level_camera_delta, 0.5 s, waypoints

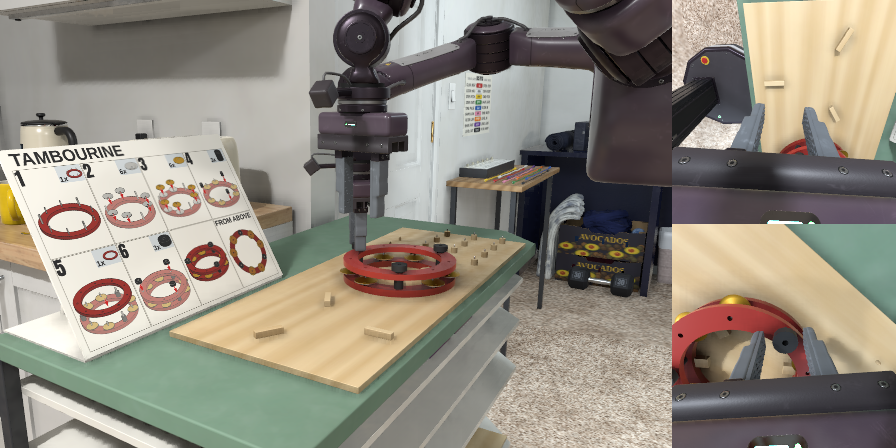R 41 266 1049, 0 100 1, -17 -1 99, 40. L 33 139 734, 0 100 0, -78 0 62, 40. Base. Camera 334, 0 22 98, 100 0 0

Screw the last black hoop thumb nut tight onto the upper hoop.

R503402500499500500540 L500500500500500500500 B500500500
